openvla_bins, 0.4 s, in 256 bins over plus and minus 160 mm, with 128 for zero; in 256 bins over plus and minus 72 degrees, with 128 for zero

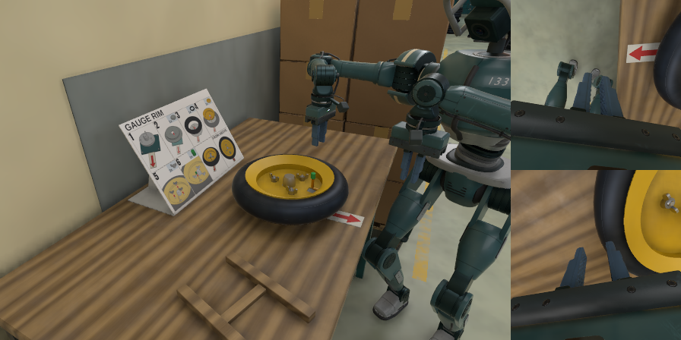R 207 -98 1079, 1 88 47, -65 37 -67, 30. L 370 14 791, 2 87 49, -71 -33 62, 14. Base. Camera 584, -2 -88 -48

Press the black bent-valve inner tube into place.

134 150 162 128 120 123 71 128 128 128 128 128 128 32 128 128 128
